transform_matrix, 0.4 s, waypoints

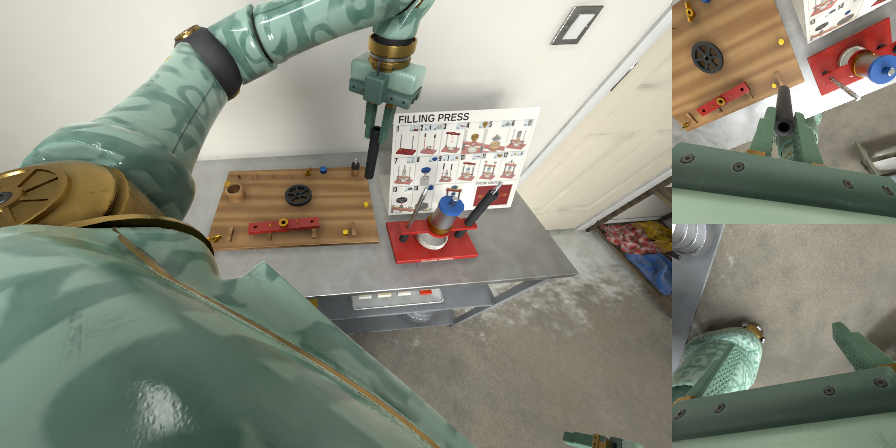R 351 -449 753, 0 0 -100, 0 -100 0, 110. L 474 243 1132, -1 1 -100, 10 -100 -1, 20. Base. Head 40 55. Camera 113 46 1390, 44 37 -82, 64 -77 0
right matrix: 1.000 0.001 -0.005 0.351 0.001 -1.000 0.001 -0.449 -0.005 -0.001 -1.000 0.753; gripper: 0.110
left matrix: 0.995 0.097 -0.007 0.474 0.097 -0.995 0.009 0.243 -0.006 -0.010 -1.000 1.132; gripper: 0.020
base: 0.000 0.000 0.000
head: 0.695 0.954

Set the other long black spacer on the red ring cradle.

right matrix: 1.000 0.001 -0.005 0.351 0.001 -1.000 0.002 -0.449 -0.005 -0.002 -1.000 0.753
left matrix: 0.997 0.080 -0.002 0.505 0.080 -0.997 0.002 0.117 -0.002 -0.002 -1.000 1.163; gripper: 0.009
